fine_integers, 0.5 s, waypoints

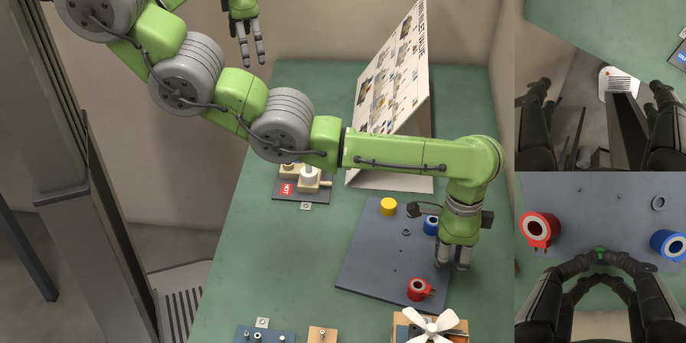R 574 -436 38, 0 0 -100, 46 89 0, 4, tips 18 -9 147, 18 10 147, -18 6 146, -18 -6 146. L 349 205 190, 0 0 -100, 0 -100 0, 126, tips 18 74 147, 18 -74 147, -18 -74 147, -18 74 147. Base. Camera 136 -987 908, 12 72 -69, 96 -25 -9
57364,-43595,3809,-7490,-30488,38,354,1835,-913,14666,1842,1040,14702,-1842,601,14581,-1842,-603,14578,34928,20496,19011,-31403,-4,33,12610,1842,7400,14657,1842,-7408,14654,-1842,-7408,14654,-1842,7408,14654,0,0,0

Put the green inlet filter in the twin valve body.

57352,-43508,7096,-7490,-30486,33,0,1835,-311,14413,1842,104,14352,-1842,-21,14292,-1842,18,14289,34927,20483,19011,-31404,-4,48,12610,1842,7401,14657,1842,-7408,14653,-1842,-7408,14653,-1842,7408,14653,2,-1,0
